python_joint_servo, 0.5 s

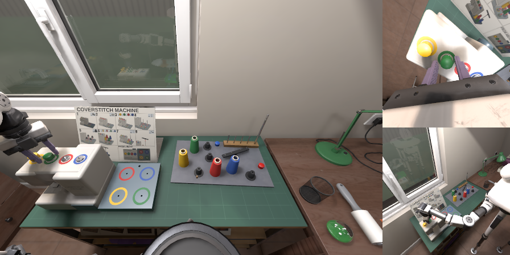R joints -94 99 83 68 83 100 155, 562 531 244, 0 -1 -100, 75 -66 1, 40. Torso joints 621. Base. Head 0 42. Camera 254 0 660, 74 0 -67, 0 -100 0
arm.servo_j([-1.633, 1.734, 1.456, 1.193, 1.452, 1.739, 2.711])
arm.gripper.move(0.040)
torso.move(0.621)
base.move(0.000, 0.000, 0.000)
head.move(0.001, 0.732)

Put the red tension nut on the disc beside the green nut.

arm.servo_j([-1.629, 1.762, 1.437, 1.186, 1.431, 1.765, 2.706])
